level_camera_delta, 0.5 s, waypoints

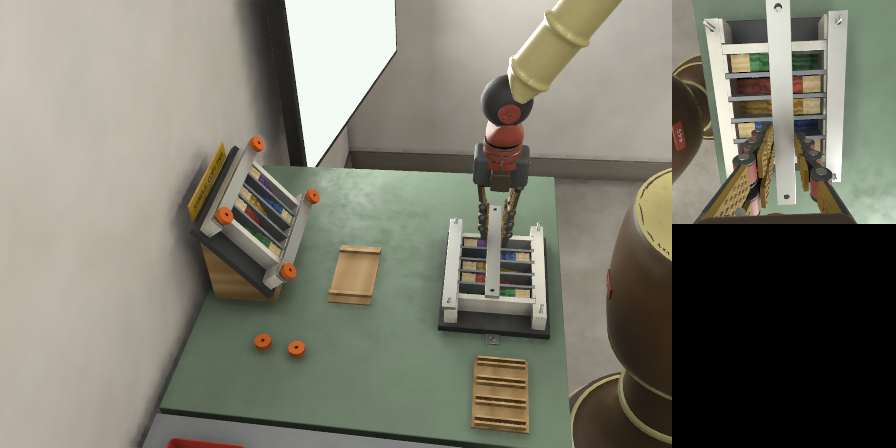R 218 911 1015, -1 100 1, -98 -1 18, 23. Base. Camera 1022, -6 65 76, 100 8 0

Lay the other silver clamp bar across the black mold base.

R581512484500500499490
